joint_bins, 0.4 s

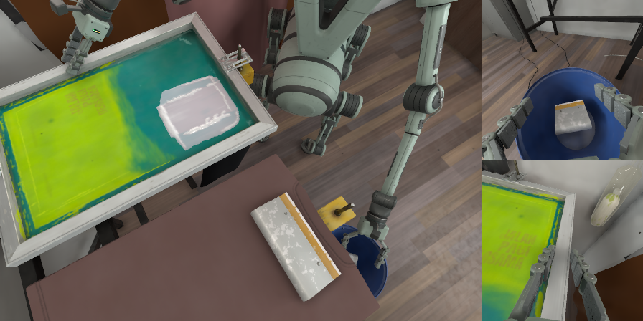R joints -3 52 34 113 -154 87 34, 493 -653 780, 54 -55 -64, -71 -70 0, 32. L joints 34 22 -48 30 -148 -2 18, 745 335 333, 82 -3 -57, -4 -100 0, 116. Torso joints 188. Camera 863 -73 1332, -36 -10 -93, -26 97 0

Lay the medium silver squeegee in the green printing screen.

128 128 128 128 128 128 128 0 113 133 159 156 119 145 113 255 128
